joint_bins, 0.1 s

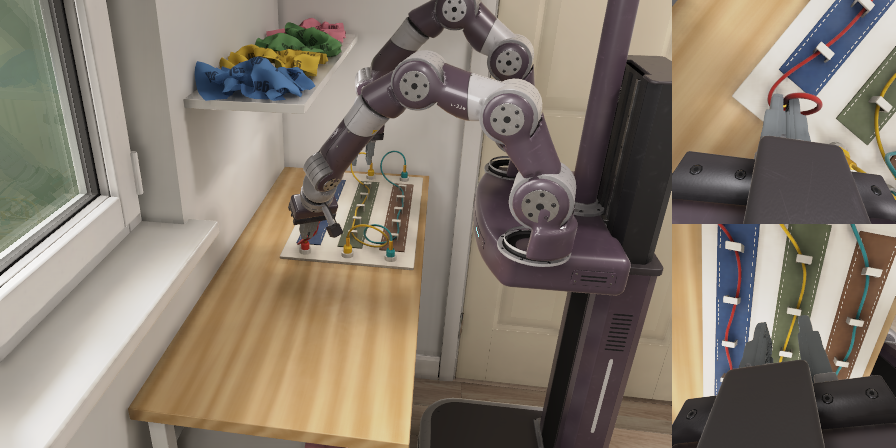R joints 10 13 25 102 -24 34 80, 434 -310 131, 9 -25 -96, -94 -33 0, 30. L joints -13 27 37 80 61 26 -102, 524 -4 66, 26 -45 -85, -87 -49 -1, 4. Torso joints 653. Base. Camera 271 1200 713, 13 -88 -46, -99 -15 0

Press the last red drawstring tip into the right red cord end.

128 128 128 128 128 128 128 80 128 127 126 129 125 129 130 0 128 128 128 128
